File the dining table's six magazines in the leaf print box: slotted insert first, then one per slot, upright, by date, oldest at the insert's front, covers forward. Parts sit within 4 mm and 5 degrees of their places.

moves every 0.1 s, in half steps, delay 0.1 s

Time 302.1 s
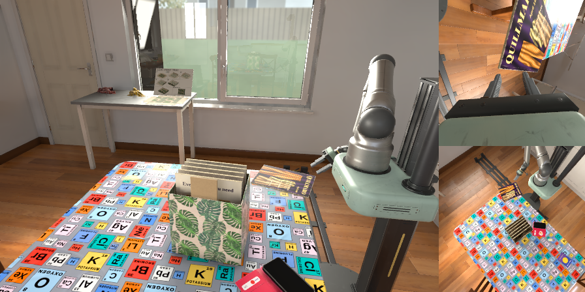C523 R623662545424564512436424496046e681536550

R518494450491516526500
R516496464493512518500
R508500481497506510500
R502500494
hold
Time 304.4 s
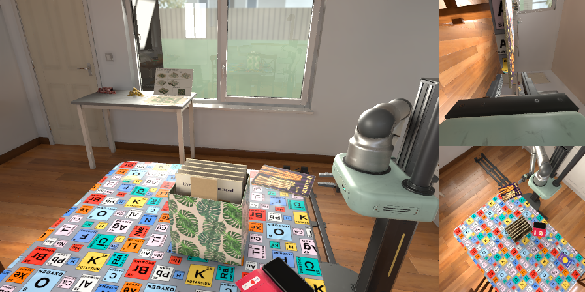C523 R623669534402503521497400501041e705582543

R454504509
R472502506
R492500501498500499462
hold
hold
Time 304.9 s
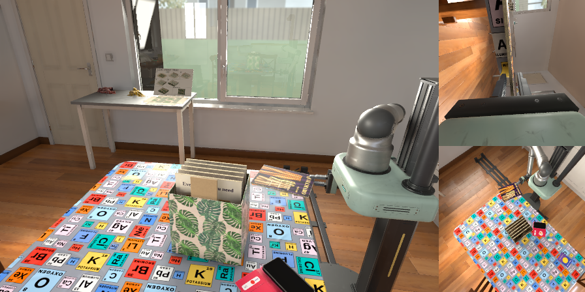C523 R614670537402500521500400500023e701588545

hold
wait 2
R502488501
R503474500
R504460498e512464495
R502452501
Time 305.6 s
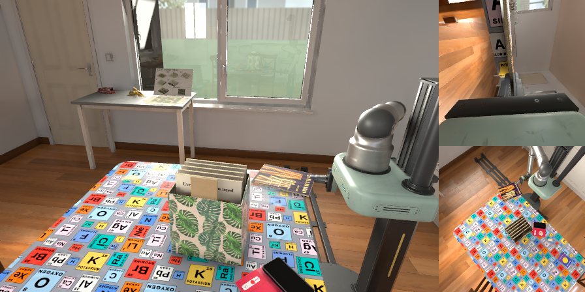C523 R614668537402502521498400500006e702584545

R479450514496498502500
R453452526488496498500
R432448535485494496500
R422442539484494495500
R414442538484494492500
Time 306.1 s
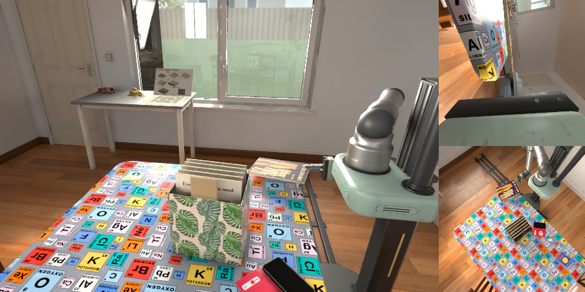C523 R605654542402507519494400508006e696568550

R410446538482496490500
R407450535483500489500e435432519
R402454531485502490500e435440517
R400454524485504490500e423440515
R398456517486506489500e420440510
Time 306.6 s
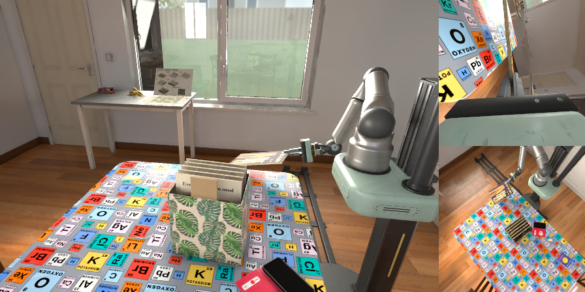C523 R579640552404523515481405524006e676547557

R400456509487508487500e413438502
R399454500486508489500e403434493
R398450492486510489500e401428482
R403446483486512489500e401424466
R410442471486514489500e402418449
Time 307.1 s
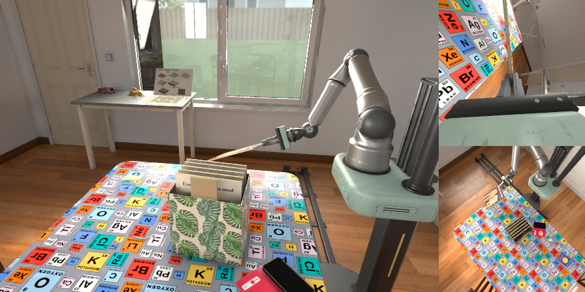C523 R551628554410540519470413539006e649527555

R415440462486514489500e409418434
R421436454488514490500e421418420
R429432447488514490500e432422406
R440430441489516491500e448424393
R448428437488516493500e461430383
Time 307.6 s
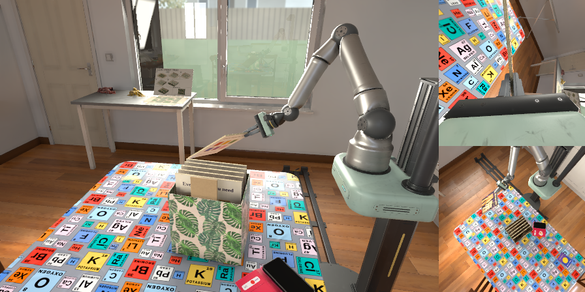C523 R528611542421555525464424555006e623502533

R456426433488516493500e476436375
R463426434489518494500e490446373
R474436440491514495500e500462392
R482446452493510499500e507474415
R487452459493510499500e509482429
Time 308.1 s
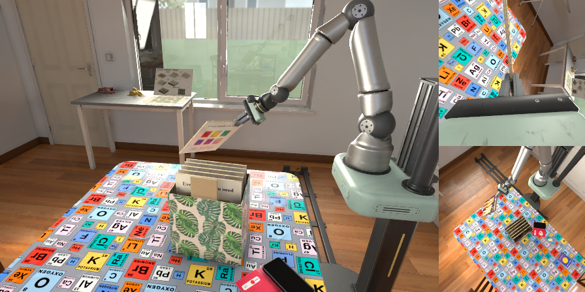C523 R517592524431566530467434568006e617486498

R489456460494510498500e512488438
R490458461496510499500
R491458464494508501500
R491458467494508501500
R493456464496508499500
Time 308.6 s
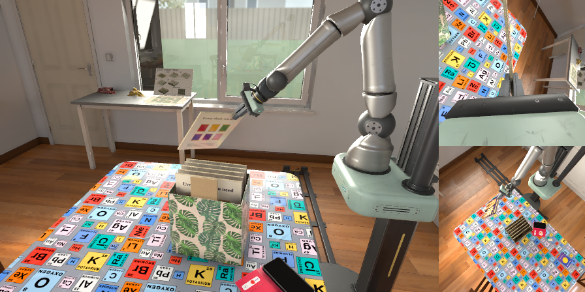C523 R515581513436570532471440574006e621482482

R496442451494512498500
R498430439491514498500
R500424428488514498500
R502422422487516497500
R503422417487518497500
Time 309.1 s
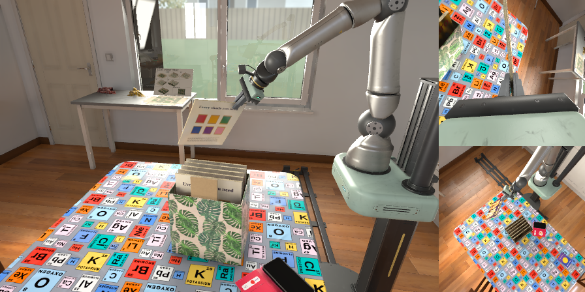C523 R514565498444576534478447582006e628480475

R504424416487520497500
R504426413487520497500
R504430410486518499500
R502436406484520500500
R500442402483520499500
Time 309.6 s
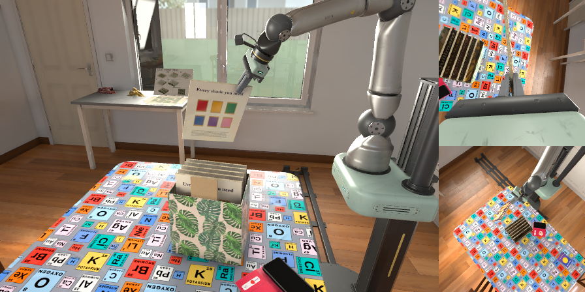C523 R516545474455583532491460591006e629480472

R497452397480520499500e450508516
R492462393479520501500e436512518
R484472394477520499500e427516507
R480484385476518501500
R477496386477518502500
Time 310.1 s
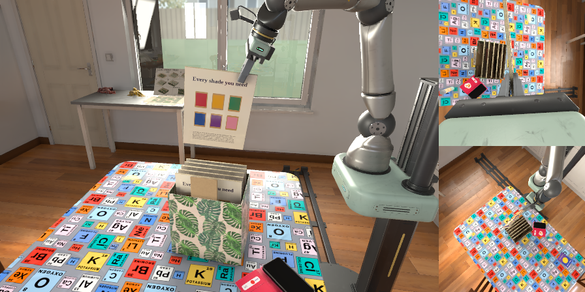C523 R515532444464591523509479597006e614483475

R475502389477518502500
R476504403479514501500
R480504424483510502500
R490500456490506502500
R495500483496502502500
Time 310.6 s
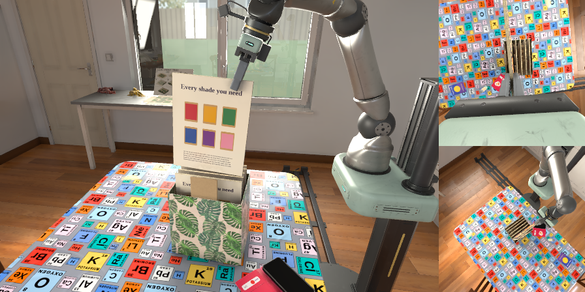C523 R508533416467594510523498597006e595491469

hold
hold
R498530499500500503500
R497560497502502504500
R497566500
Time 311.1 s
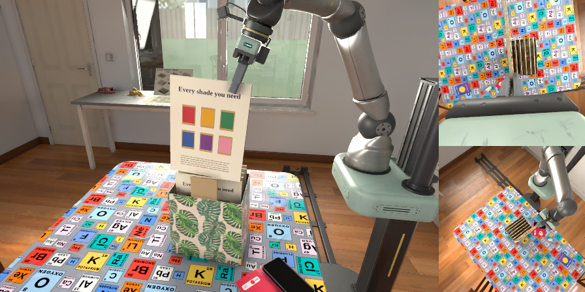C523 R508536414466594508524501597006e594491469

R502558501
R507544501
R510530498
R507526498
R500530500500500500500
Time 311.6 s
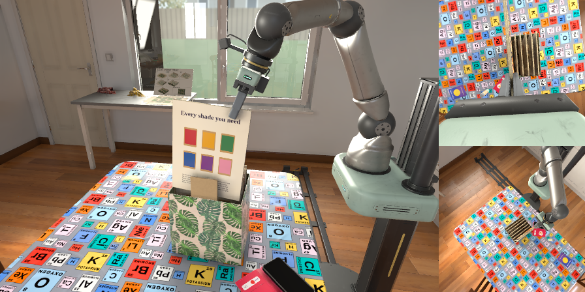C523 R508551413465593509525500597006e594491470

R487540503499500494500
R478548505498500490500
R477548507498500493500e467520499
R485548506498500496500e477516497
R494556501500500497500e480514499
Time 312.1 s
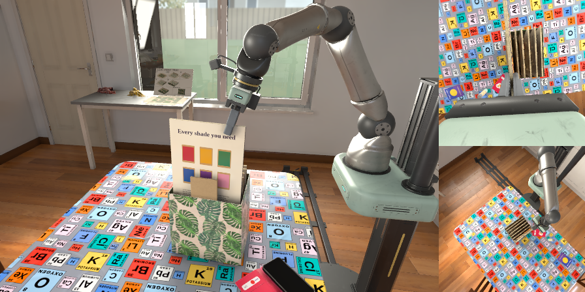C523 R505563414471595508525500597006e588495471

R494568501e477514499
R497578500500500500500e478514498
R502586501e477518497
R500590503e474520494
R500590500e471522492
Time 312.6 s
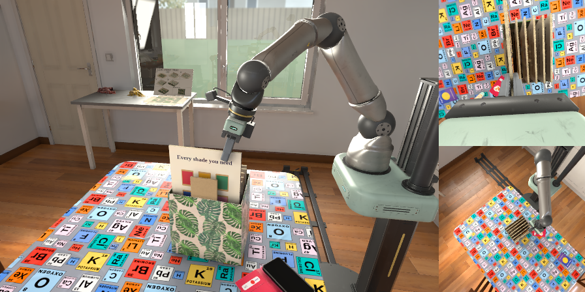C523 R503583415473596507525500597006e581500471

R501584498e472524490
R503574500e475524490
R502554501e481518492
R500532500e488510493
R502516501e495506496
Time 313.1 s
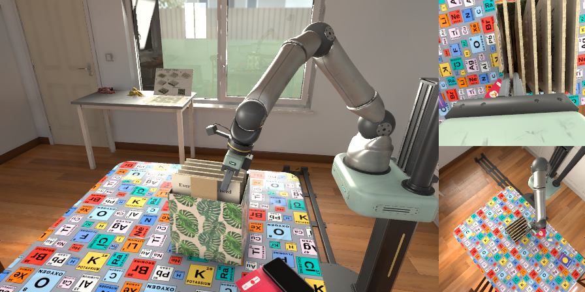C523 R503605414473596507525500597006e574506469

R500504500500500500510e498502499
R500504500500500497507e498502499
hold
hold
hold
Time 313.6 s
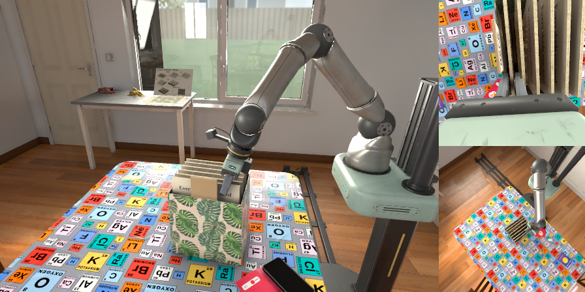C523 R504607415473596507525500597013e573507468

hold
hold
hold
hold
hold
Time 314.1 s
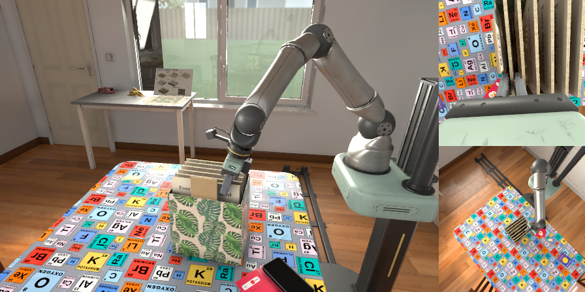C523 R504607415473596507525500597013e573507468

hold
R503476500
R507450498
R514430499
R522426502500500500515
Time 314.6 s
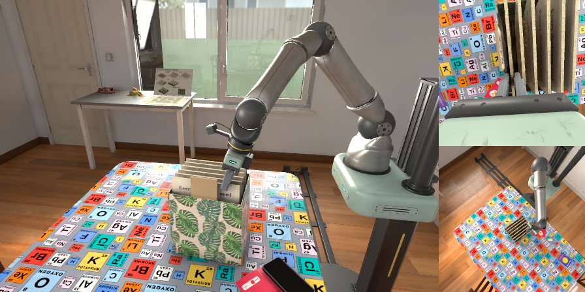C523 R504602414473596507525500597013e576504469

R547438515
R571454530500500500523
R583462534
R582468533500500500509
R571474530
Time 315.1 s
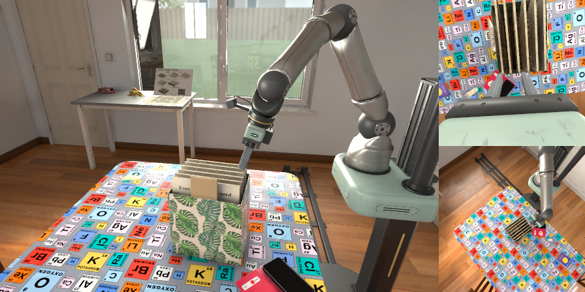C523 R519586420473596507525500597041e593492474

R556480523
R531490512
hold
hold
R500500500
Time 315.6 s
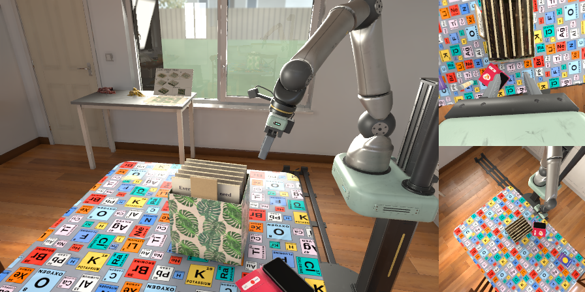C523 R531581425473596507525500597050e608485475

hold
hold
hold
hold
hold
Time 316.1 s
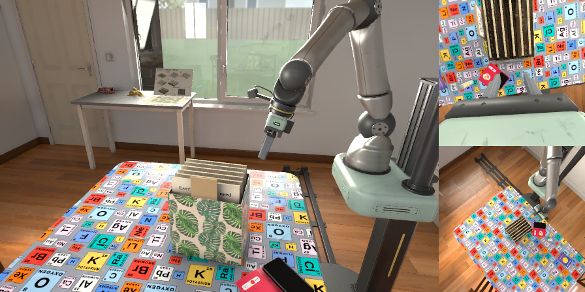C523 R531581425473596507525500597050e608485475

hold
hold
hold
hold
hold
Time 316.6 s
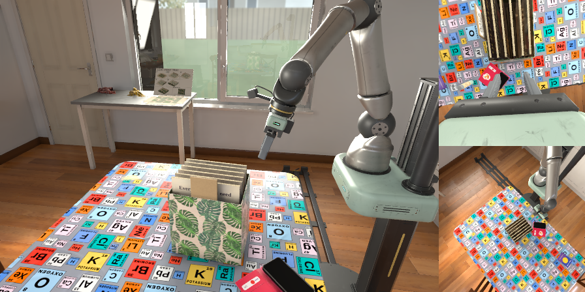C523 R531581425473596507525500597050e608485475

done
